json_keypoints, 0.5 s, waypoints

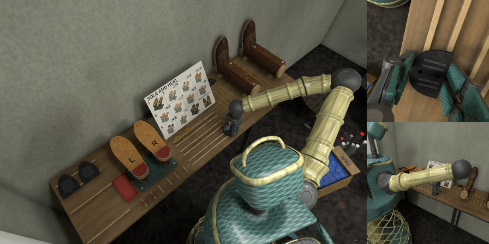R 557 -216 26, 0 1 -100, 94 33 0, 49. Base. Camera -57 279 1299, 51 -17 -84, -35 -94 -3
{"arm": {"points": [556.8, -216.2, 145.9, 524.5, -226.9, 25.7, 589.7, -204.2, 26.0]}, "base": [0.0, 0.0, 0.000]}

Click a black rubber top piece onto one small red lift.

{"arm": {"points": [556.9, -214.5, 161.6, 527.4, -224.3, 41.4, 587.1, -203.5, 41.7]}, "base": [0.1, 0.0, 0.000]}
